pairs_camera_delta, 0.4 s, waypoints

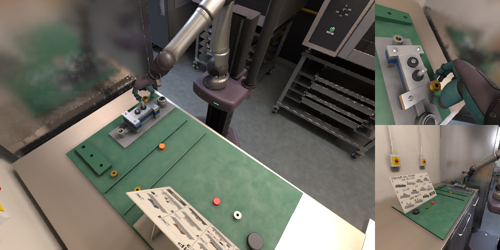R -206 -132 981, -2 61 79, -100 -2 -1, 38, tips 15 20 124, 24 73 126, 6 74 125, -10 40 66, -21 39 60. Base. Camera 817, 2 -61 -79

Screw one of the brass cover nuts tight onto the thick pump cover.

position x=-1 y=+0 z=+0 rotation rx=+0.4 ry=-0.2 rz=+0.2 grip=-10 thumb thumb_x=+0 thumb_y=+4 thumb_z=+0 index index_x=+0 index_y=-6 index_z=+0 middle middle_x=+0 middle_y=-5 middle_z=+0 ring ring_x=+0 ring_y=+0 ring_z=-1 little little_x=+0 little_y=+0 little_z=+0
